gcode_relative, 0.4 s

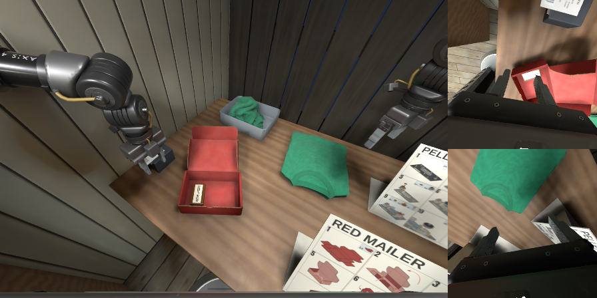R 512 -504 293, 0 0 -100, 39 -92 0, 104. L 459 225 230, 1 -1 -100, 82 -57 1, 50. Base. Head 0 48. Camera 130 2 665, 67 0 -74, 0 -100 0

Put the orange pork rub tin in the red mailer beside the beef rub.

T1 G91 G1 X-0.5 Y-0.9 Z0.2
T2 G91 G1 X0.5 Y-1.1 Z0.3
M100 (base) 0.0 0.0 -8.1
